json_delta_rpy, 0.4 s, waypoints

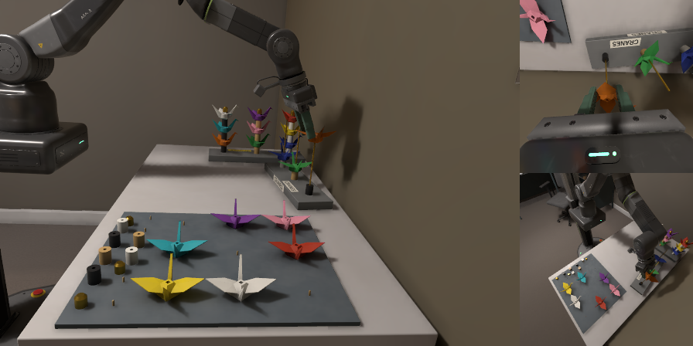R 805 -96 200, 38 6 -92, -16 99 0, 36. Base. Camera 598 -1026 381, 9 95 -31, 99 -7 7

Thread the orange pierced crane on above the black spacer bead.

{"arm": {"position": {"x": -0.1, "y": 0.0, "z": -58.0}}, "base": {"forward": -0.1, "left": -0.1, "turn_left": 0.0}}
